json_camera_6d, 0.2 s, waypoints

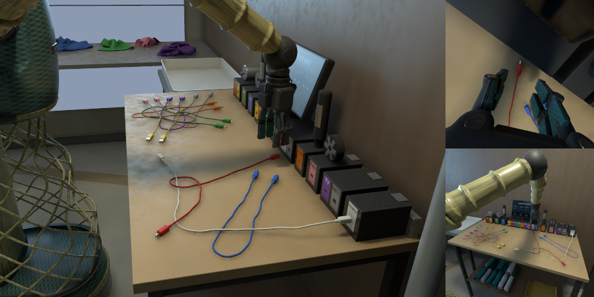R 140 -34 1116, -2 91 42, 52 37 -77, 56. Base. Camera 523, 2 -90 -43
{"arm": {"position": [0.140, -0.034, 1.116], "rotation": [0.852, -0.201, 0.483, 0.523, 0.369, -0.768], "gripper": 0.056}, "base": [0.000, 0.000, 0.000]}

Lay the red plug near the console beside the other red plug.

{"arm": {"position": [0.139, -0.027, 1.128], "rotation": [0.852, -0.204, 0.483, 0.524, 0.372, -0.767], "gripper": 0.056}, "base": [0.000, 0.000, 0.000]}
